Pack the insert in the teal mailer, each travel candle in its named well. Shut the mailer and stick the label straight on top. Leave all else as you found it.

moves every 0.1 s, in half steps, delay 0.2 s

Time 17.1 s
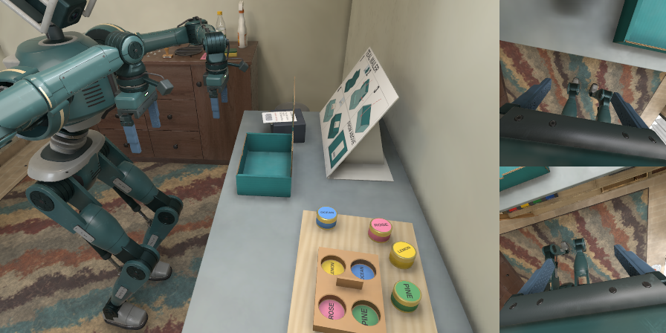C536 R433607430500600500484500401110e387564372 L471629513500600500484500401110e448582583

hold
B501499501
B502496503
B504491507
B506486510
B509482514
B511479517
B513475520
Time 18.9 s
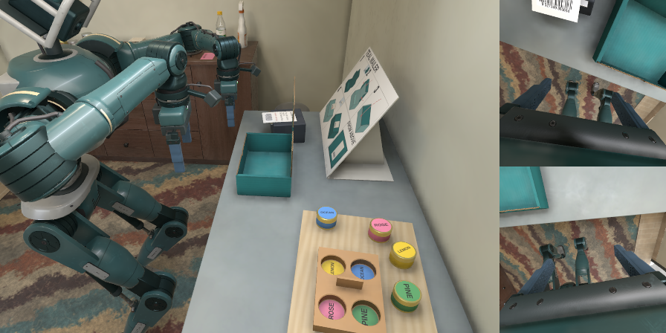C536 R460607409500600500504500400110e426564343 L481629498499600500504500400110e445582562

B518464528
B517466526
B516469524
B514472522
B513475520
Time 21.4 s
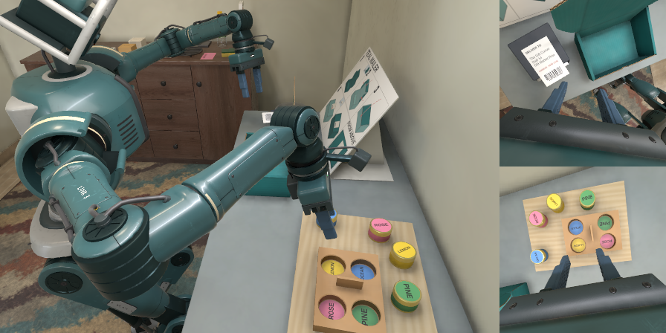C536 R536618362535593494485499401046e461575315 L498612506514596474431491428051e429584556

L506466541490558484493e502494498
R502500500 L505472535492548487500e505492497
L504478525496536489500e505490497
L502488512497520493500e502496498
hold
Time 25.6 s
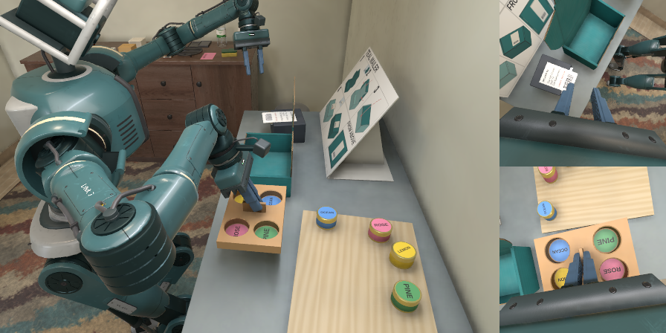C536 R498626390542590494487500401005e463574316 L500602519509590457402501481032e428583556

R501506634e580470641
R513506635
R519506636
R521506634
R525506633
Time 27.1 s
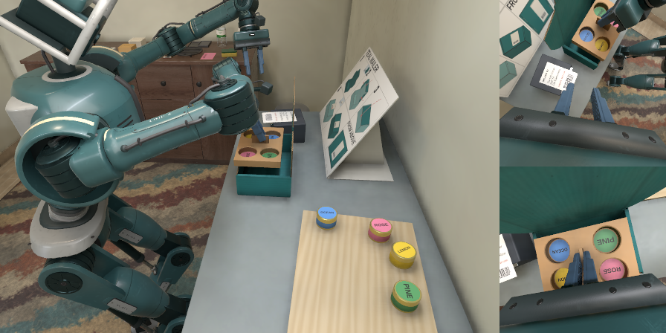C536 R505629463542591495488500401005e489568392 L500602519509590457402501481032e428583556

R519514497500498500500
R535532495
R529554494500498500500
R512568498
R502564500
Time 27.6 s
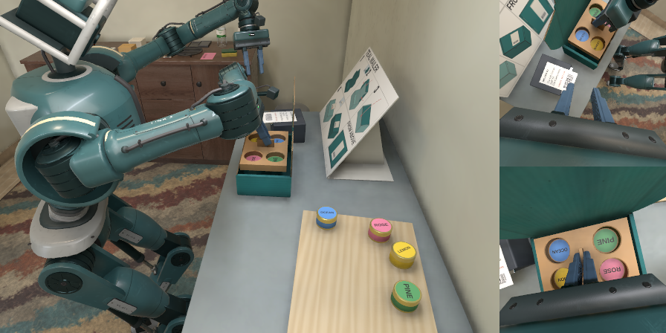C536 R509634463542591495489500401005e490570391 L500602519509590457402501481032e428583556

R500552500
R500540500
R498532500500500500523
R498516502
hold
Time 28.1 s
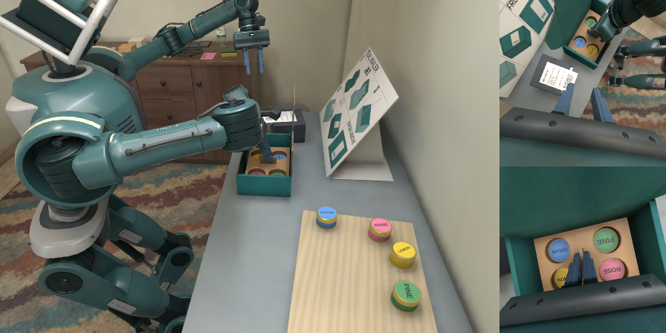C536 R510648463542591496490500401005e491578392 L500602519509590457402501481032e428583556

R500500500
hold
hold
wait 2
R500470500
R499438494500498500504
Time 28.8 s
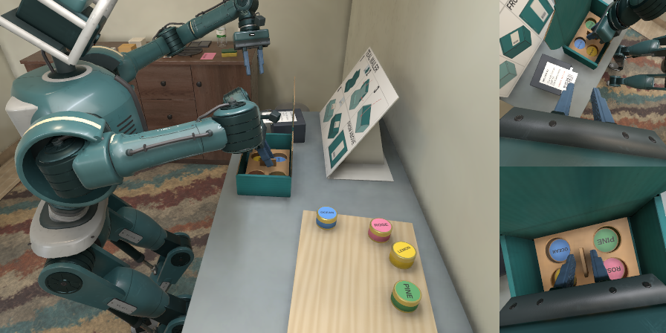C536 R510650463542591496490500401028e491579393 L500602519509590457402501481032e428583556

R494418471500490500500
R489422440500482500508
R483448409500472500500
R478480388500466500507
R475496377500462502500e480492349
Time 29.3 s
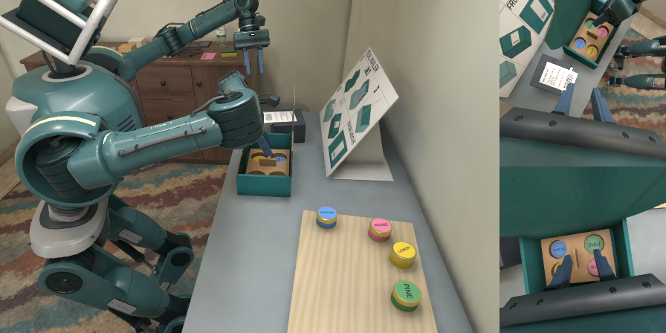C536 R508633455543590500499500400040e491571384 L500602519509590457402501481032e428583556

R474500375498460502507e464498343
R474500373498460500500e446512343
R474502373500460500508e424524339
R478502373500460502500e403532346
R491504379498460502504e389538359
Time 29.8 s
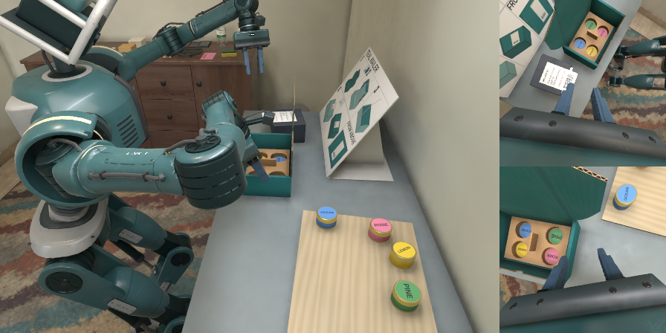C536 R502632423541590515533500406058e484569344 L500602519509590457402501481032e428583556

R534506404500466500500
R578510437500472500500
R610512478498484502500
R622514512
R623512530e566488562
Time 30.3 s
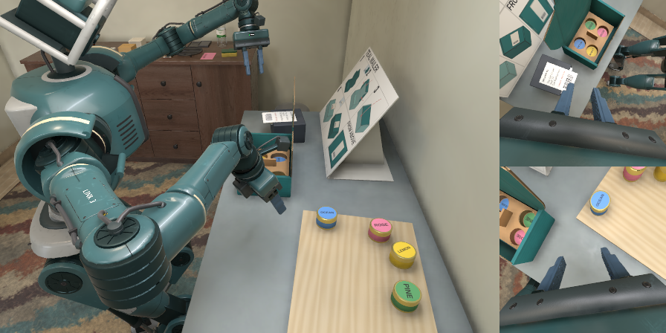C536 R510633398534590526560500420065e462578315 L500602519509590457402501481032e428583556

R618512533500500498500e561488566
R597508526
R572506521
R539502512
R513502506
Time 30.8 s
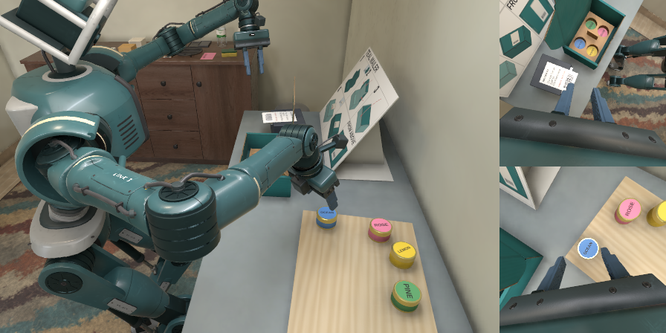C536 R539636405533591526561500421065e476577329 L500602519509590457402501481032e428583556

hold
hold
R502520498
R507540497
R507550497
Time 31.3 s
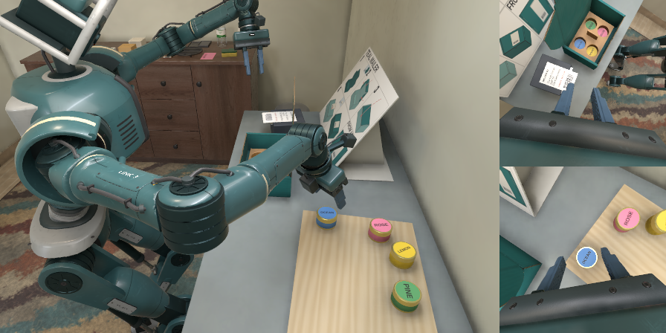C536 R542637406534591526561500421065e478577332 L500602519509590457402501481032e428583556

R504546499
R502542498
R502536498
R500522500
hold
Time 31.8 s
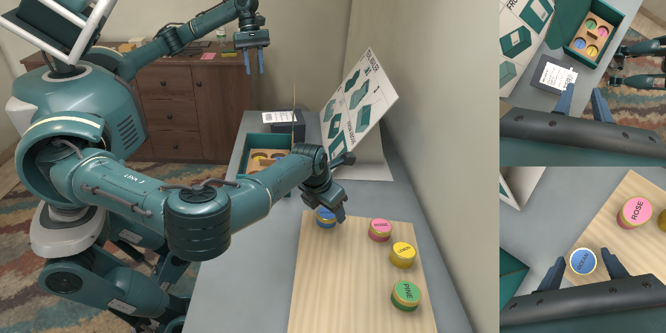C536 R543649405534591526561500421065e480582333 L500602519509590457402501481032e428583556

hold
R500500500500500500494
hold
R500500500500500500494
R500498500500500500494
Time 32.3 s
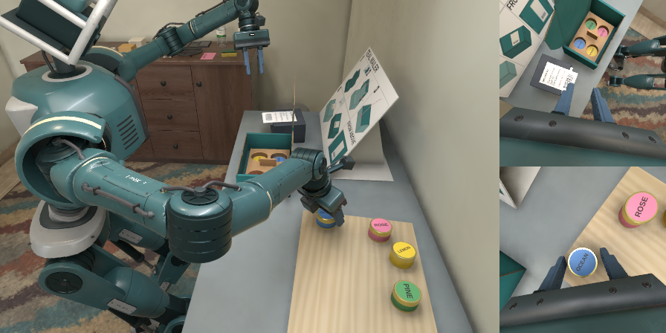C536 R543651405534591526561500421059e480583333 L500602519509590457402501481032e428583556

R500498500500500500494
R500500500500500500494
R500500500500500500494
hold
R500500500500500500494
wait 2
R500468500
R494436499500504500500
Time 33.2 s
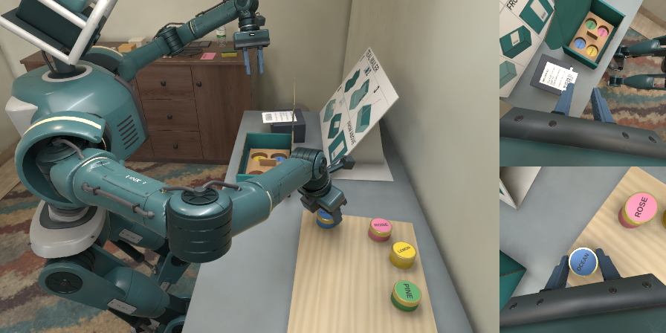C536 R543650405534591526561500421049e480583333 L500602519509590457402501481032e428583556

R467414493500518500500
R437418487500534500500e470456469
R414444479500548500500
R400474477500556502500
R395492485500560502500
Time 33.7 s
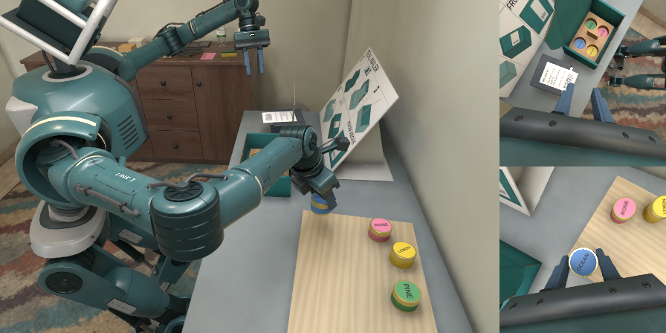C536 R539637404536590523554500416048e476576329 L500602519509590457402500481032e428583556

R399494501500560502500
R415494540500554502500
R438496580498544502500e562464600
R473500613498528500500e570466629
R506502628
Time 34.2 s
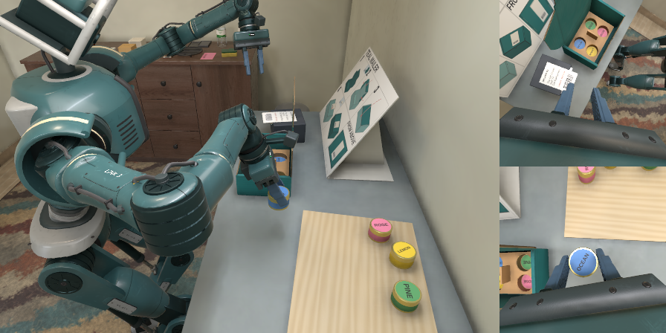C536 R514631402542590503507500400048e475571330 L500602519509590457402501481032e428583556

R521504634502502500500
R525504635 L500500500
R525504635
R525504635
R525502633
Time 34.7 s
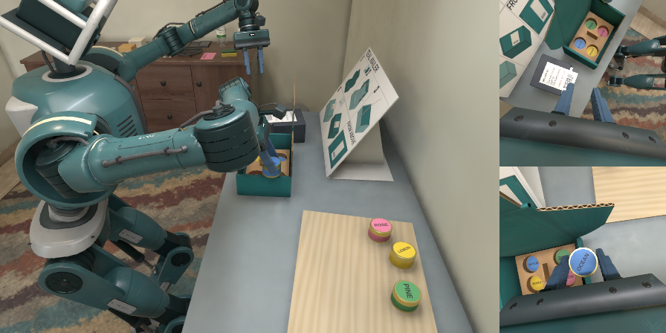C536 R511631433542591495489500401048e490567365 L500602519509590457402501481032e428583556

R524502627
R521502604
R517502577
R510500542
hold
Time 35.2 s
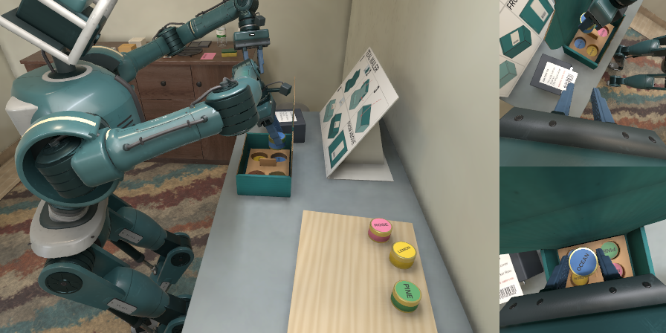C536 R517632469542591495489499401048e489571397 L500602519509590457402501481032e428583556

R502500500
hold
hold
hold
R502500498
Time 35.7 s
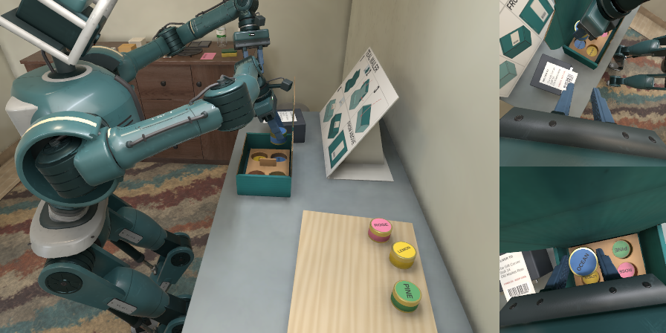C536 R518632474542590496490500401048e487572402 L500602519509590457402501481032e428583556

hold
R502500500
hold
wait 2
R500526500
R500552502
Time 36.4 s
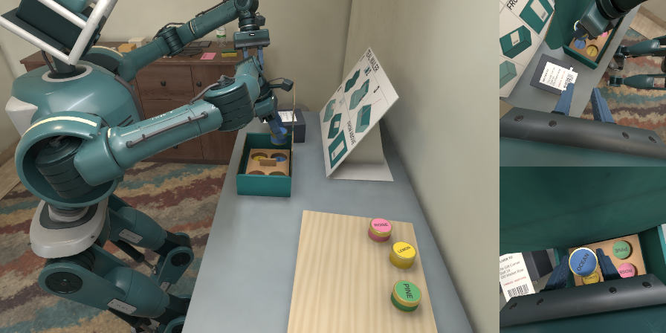C536 R519632474542591496490500401048e487572402 L500602519509590457402501481032e428583556

R500564502
R502560500
R500546500
R500532500
R500524500
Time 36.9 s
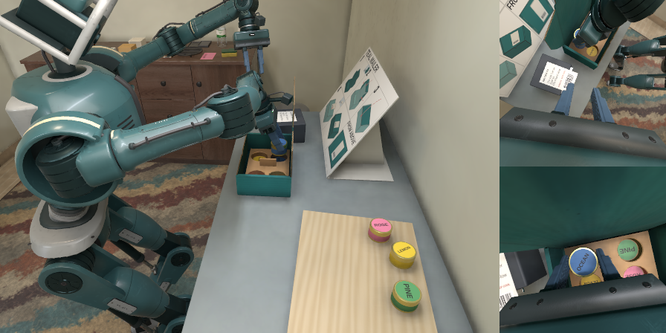C536 R519644474542591496490500401048e488578403 L500602519509590457402501481032e428583556

R500522500500500500510
R500516500
hold
hold
hold
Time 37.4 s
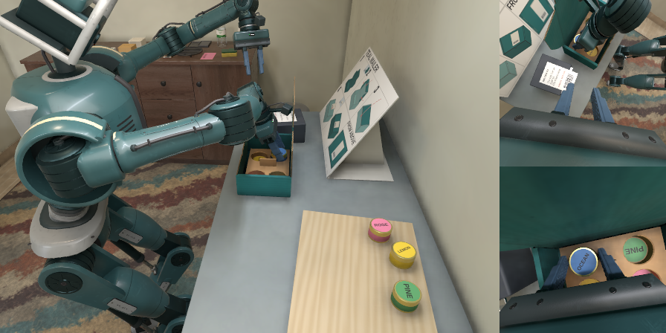C536 R519651474542591496490500401058e488582404 L500602519509590457402501481032e428583556

hold
R500468500
R499434494
R492412469
R487416439500502500503
R482444404500504500500
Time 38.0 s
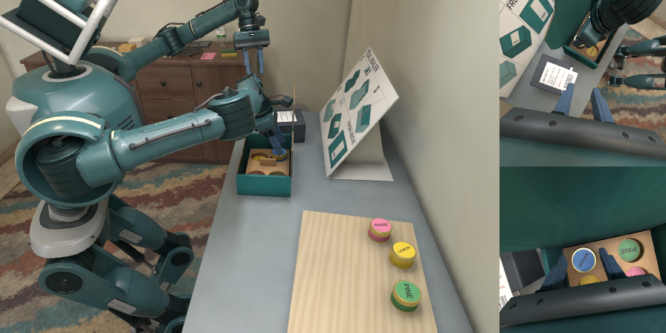C536 R519642473542590496490500401058e488578403 L500602519509590457402501481032e428583556

R477478377500504502500
R475498365498504502500e506478376
R476502363498506502500e496484376
R475500365e484486374
R475500365500506502503
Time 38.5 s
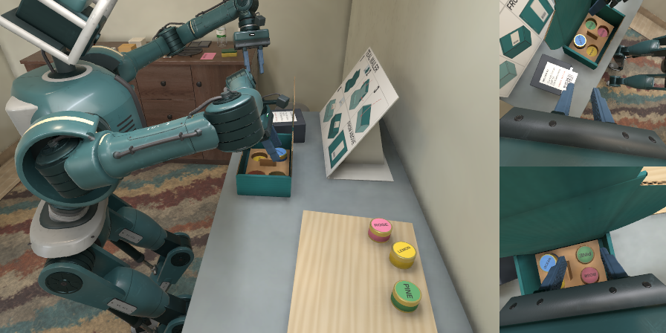C536 R513632445542590495487500401061e491568377 L500602519509590457402501481032e428583556

R480500364500506500500
R488502363498506500500
R509504366498504502500
R535506372
R563508384
